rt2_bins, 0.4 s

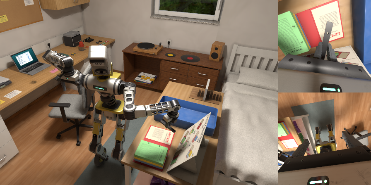R 333 -73 430, 0 0 -100, 0 -100 0, 110. L 179 558 175, -11 -14 -98, -83 55 1, 17. Base. Camera 1213 671 1138, -79 -25 -56, -31 95 1

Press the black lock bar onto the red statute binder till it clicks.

0 128 128 128 128 128 128 0 183 92 113 129 126 186 255 128 128 128
